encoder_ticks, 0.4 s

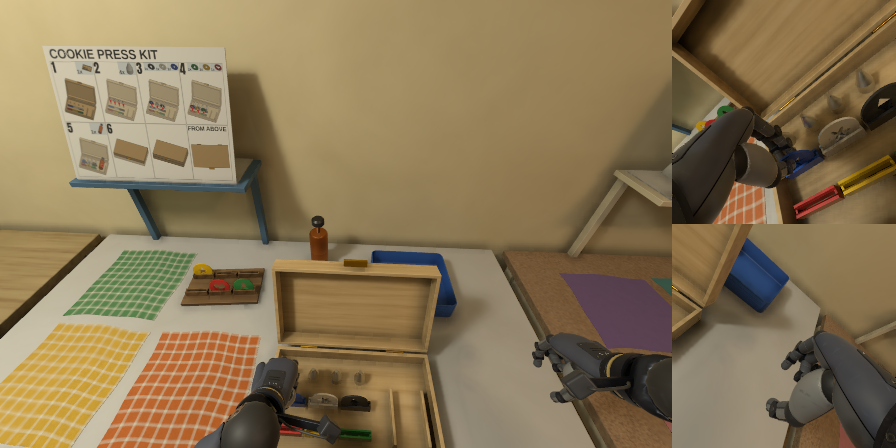R joints 43 97 -74 134 36 -41 64, 382 -371 152, -1 0 -100, 100 0 -1, 27, tips 15 18 124, 15 76 125, 6 44 75, -10 40 66, -22 39 59. L joints -1 25 -45 129 -16 -83 47, 381 105 59, 10 5 -99, -99 5 -10, 0, tips 14 -39 124, 24 -53 126, 6 -54 125, -10 -43 56, -22 -42 51. Torso joints 765. Base. Head 1 38. Camera 136 2 689, 79 2 -62, 3 -100 0
2541,3156,1207,3569,2452,1578,2778,27,15,18,124,15,76,125,6,44,75,-10,40,66,-22,39,59,2034,2337,1537,3519,1862,1108,2580,0,14,-39,124,24,-53,126,6,-54,125,-10,-43,56,-22,-42,51,765,0,0,2048,2065,2483

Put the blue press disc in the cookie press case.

2541,3157,1207,3570,2452,1578,2778,27,15,18,124,15,75,125,6,44,75,-10,40,66,-21,39,59,2033,2337,1537,3517,1862,1109,2581,14,14,-30,124,23,-63,126,5,-63,125,-10,-42,58,-21,-41,51,765,0,0,2048,2065,2483
